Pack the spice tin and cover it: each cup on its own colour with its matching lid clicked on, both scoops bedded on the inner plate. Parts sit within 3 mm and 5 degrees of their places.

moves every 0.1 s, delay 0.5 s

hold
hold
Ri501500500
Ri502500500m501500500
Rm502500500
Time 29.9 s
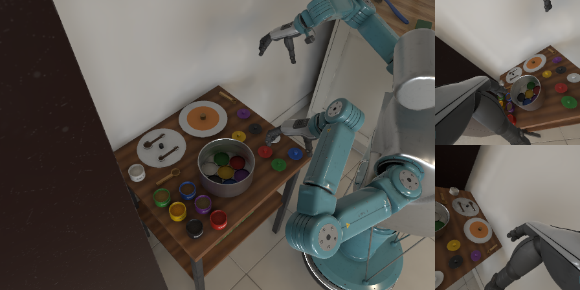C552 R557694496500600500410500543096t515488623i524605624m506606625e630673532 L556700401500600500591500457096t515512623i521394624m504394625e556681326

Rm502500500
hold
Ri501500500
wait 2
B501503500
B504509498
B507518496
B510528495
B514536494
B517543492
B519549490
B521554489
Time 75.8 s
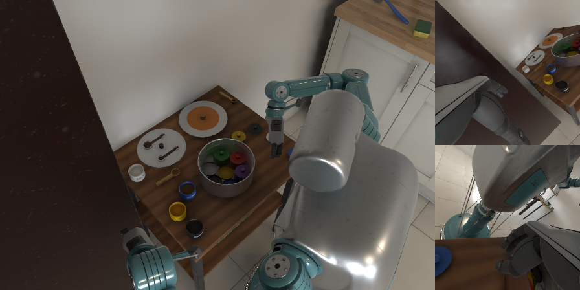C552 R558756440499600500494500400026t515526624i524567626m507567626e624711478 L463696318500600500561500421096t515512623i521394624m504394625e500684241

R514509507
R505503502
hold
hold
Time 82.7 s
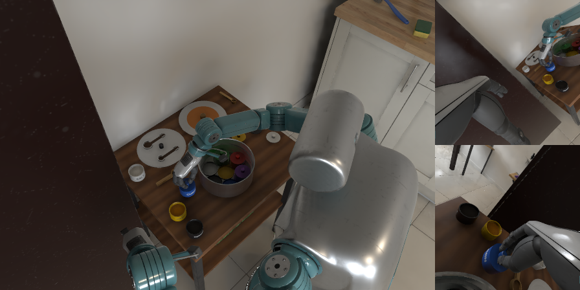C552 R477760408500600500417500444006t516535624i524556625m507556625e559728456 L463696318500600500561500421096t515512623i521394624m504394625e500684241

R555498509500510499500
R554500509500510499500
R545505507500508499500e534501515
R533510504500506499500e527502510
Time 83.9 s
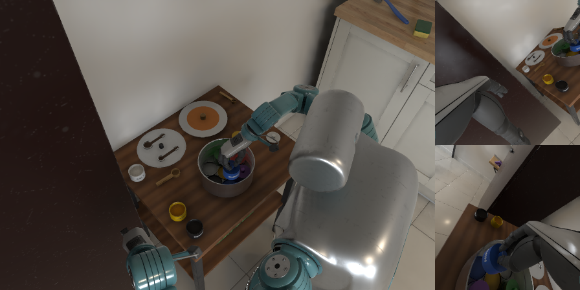C552 R516743414500600500404500474006t516535624i524556625m507556625e582723472 L463696318500600500561500421096t515512623i521394624m504394625e500684241

hold
R500500499
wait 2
R499515500
R499531501
R500539501
R500538501500501500500
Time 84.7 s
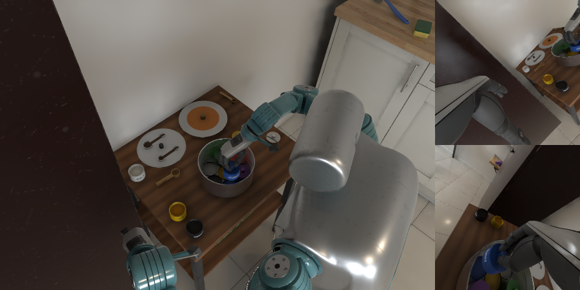C552 R516743414500600500404500474006t516535624i524556625m507556625e582723472 L463696318500600500561500421096t515512623i521394624m504394625e500684241

R500532500
R501524499
R501517500
R500512500
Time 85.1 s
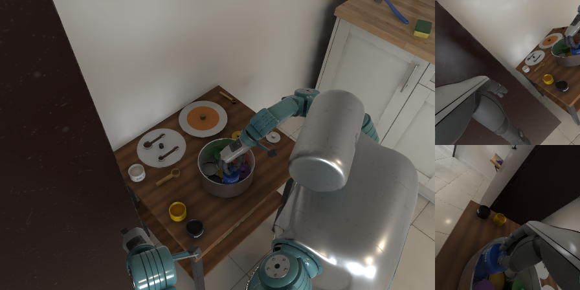C552 R516751414500600500404500474006t516535624i524556625m507556625e585727471 L463696318500600500561500421096t515512623i521394624m504394625e500684241

R500506500
hold
R500501500
hold
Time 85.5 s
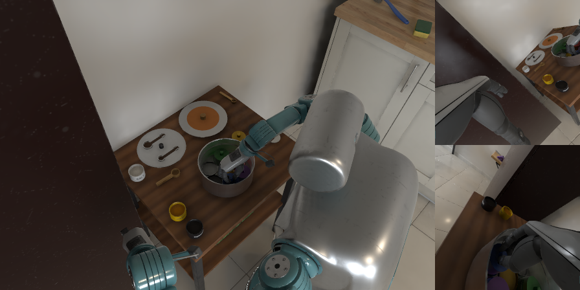C552 R516765414500600500403501474006t516535624i524556625m507556625e591733469 L463696318500600500561500421096t515512623i521394624m504394625e500684241

hold
R500500500t500508498i499496499m500496499
Rt500499500i500499500m500499500
R500499500i500501500m500501500
Rt500499500i500502500m500502500
Rt500499500i500502500m500503500
R500498500t500498500i500503500m500503500
R500492500t500492500i500509500m500510500
R500485501t500494500i499508500m500508500
R503476508500499500500
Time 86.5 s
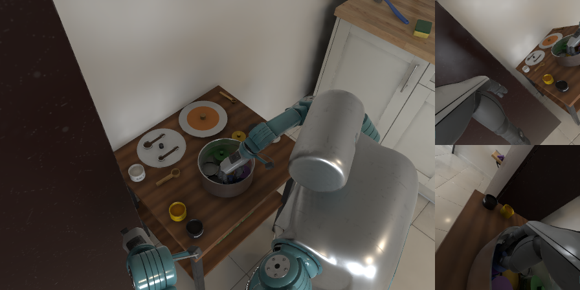C552 R516766414500600500403500474009t516533625i525557626m507557626e591734469 L463696318500600500561500421096t515512623i521394624m504394625e500684241

R507470517
R512472532500498500500
R517479543500497500500
R520487550500497500500
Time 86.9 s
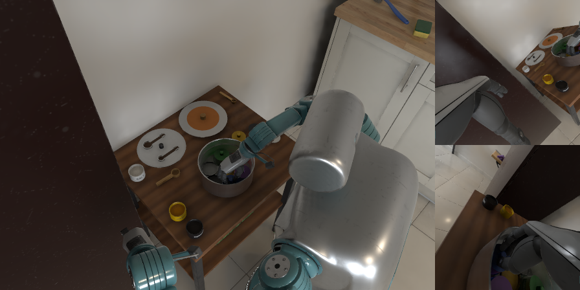C552 R516764414500600500403500474017t516530625i525562625m507562626e591733469 L463696318500600500561500421096t515512623i521394624m504394625e500684241

R521493553500497499500
R520497553500497500500
R520500553500497500500
R521503553500496500500
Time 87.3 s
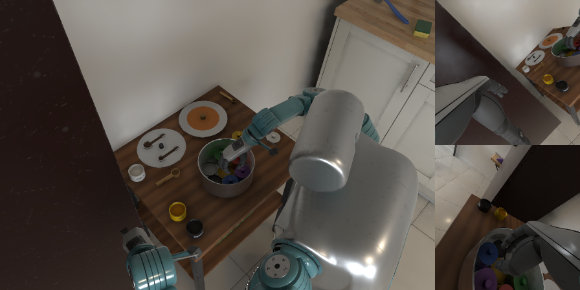C552 R520752424500600500404500472026t515526625i524567626m507568626e600723476 L463696318500600500561500421096t515512623i521394624m504394625e500684241

R521505553500496500500
R520509552500497500500
R519513551500497500500
R519522547500496499500
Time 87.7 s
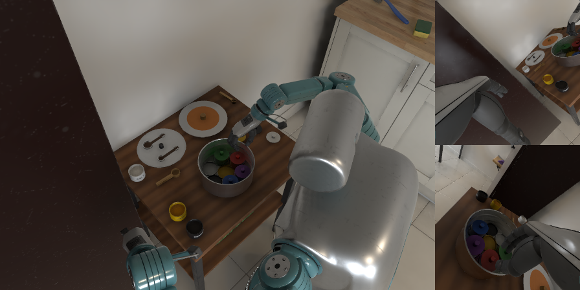C552 R529749446500600500405500468026t515526625i524567626m507568626e620711478 L463696318500600500561500421096t515512623i521394624m504394625e500684241

R516529541501496499500
R511533528501497500500
R506531515501498500500
R503519505
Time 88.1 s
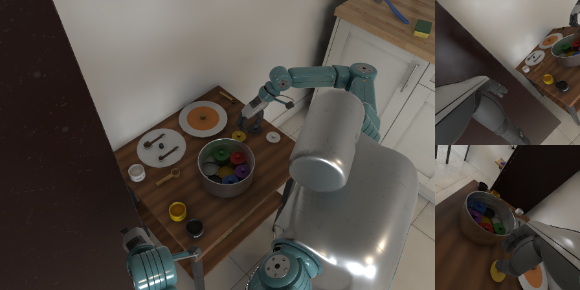C552 R537752468500600500407500463026t515526625i524567626m507568626e631703477 L463696318500600500561500421096t515512623i521394624m504394625e500684241

hold
R500501500
hold
hold
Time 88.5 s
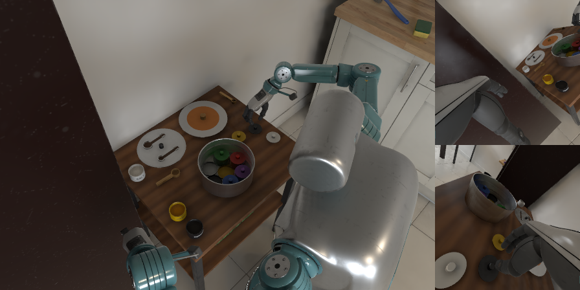C552 R543763483500600500409500459026t515526625i524567626m507568626e631704476 L463696318500600500561500421096t515512623i521394624m504394625e500684241

R500507500500499500500t500506500i500494500m500494500
R500515499e496503501
R500517499t500506500i500494500m500494500
R500513501t500505500i500494500m500494500
R500508500t500505500i500494500m500494500
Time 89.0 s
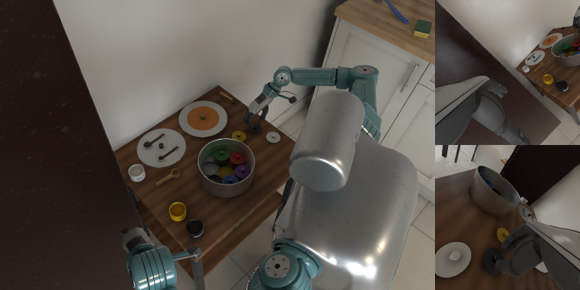C552 R544768484500600500409500458026t515526625i524567626m507568626e631706476 L463696318500600500561500421096t515512623i521394624m504394625e500684241

Rt499505500i500494500m500494500
R500501500t500503499i499498499m499498499
Rt501510496i499496498m499496497
Rt501516494i498494497m499494496
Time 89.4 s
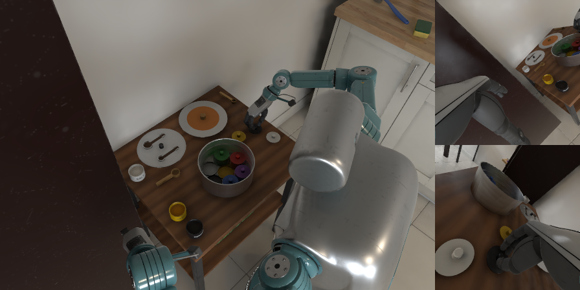C552 R544773484500600500409500457013t516533625i524561626m507561626e630708476 L463696318500600500561500421096t515512623i521394624m504394625e500684241

R500499500t501516494i498493497m500493496
R499490499i498492497
R498479498
R496468492500501500500
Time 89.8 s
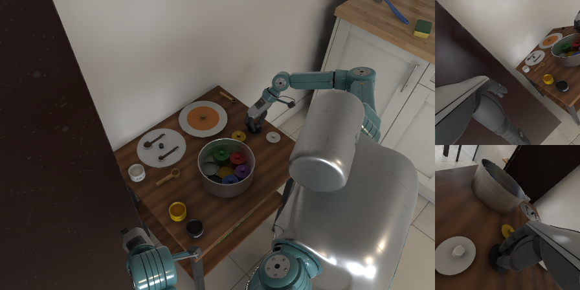C552 R544774484500600500409500458008t515534625i524557626m506557626e630708476 L463696318500600500561500421096t515512623i521394624m504394625e500684241

R493461484499502500500m499492497
R486461474
R482467465500502500500
R478475458500502500500
